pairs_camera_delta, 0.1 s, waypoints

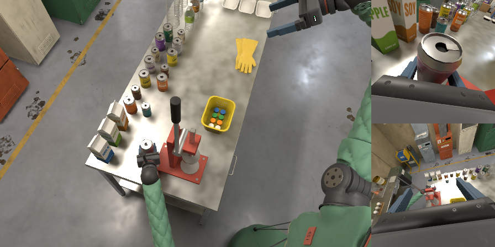R 245 -293 760, -83 13 54, 22 -81 54, 110. L -201 123 1426, -17 -61 78, 98 -15 9, 64. Camera 1410, 2 -46 -89

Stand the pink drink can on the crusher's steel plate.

R: position x=+0 y=+0 z=+0 rotation rx=+0.1 ry=+0.0 rz=+0.0 | L: position x=+40 y=+62 z=-30 rotation rx=-0.3 ry=+2.2 rz=+4.4 grip=-2
